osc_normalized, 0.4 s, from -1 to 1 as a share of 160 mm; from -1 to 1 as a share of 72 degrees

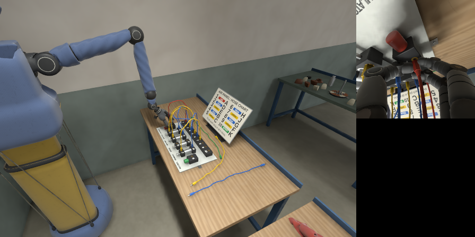R -44 -982 907, -11 -57 -81, 84 -49 24, 0, tips 0 -13 158, 15 13 160, -15 2 156. Base. Camera -1248 -524 1847, 76 -33 -57, -41 -91 -2

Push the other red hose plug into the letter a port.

[-0.001, 0.013, 0.011, 0.000, 0.000, 0.000, 0.97, 0.000, -0.062, 0.028, 0.000, 0.101, 0.047, 0.000, 0.022, 0.002, 0.000, 0.000, 0.000]
